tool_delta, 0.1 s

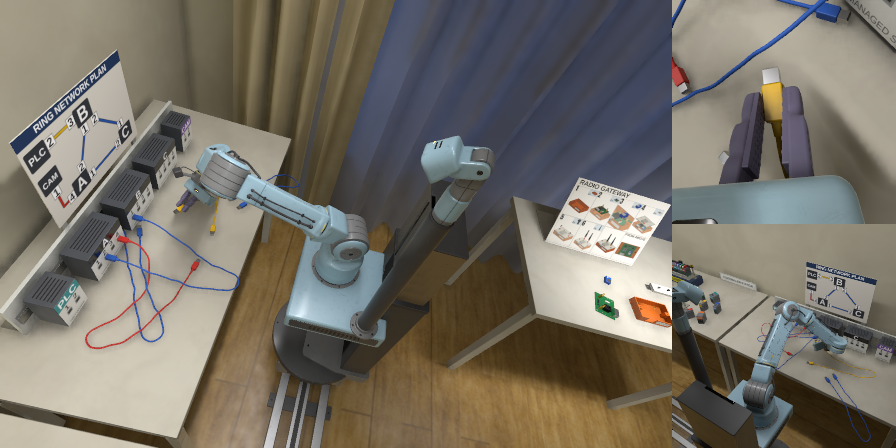R -284 1006 787, -51 58 -64, -78 1 63, 15. Base. Camera 1105, 18 77 61, 97 -22 0

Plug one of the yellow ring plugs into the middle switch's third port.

R505507501485501512485 B500500500
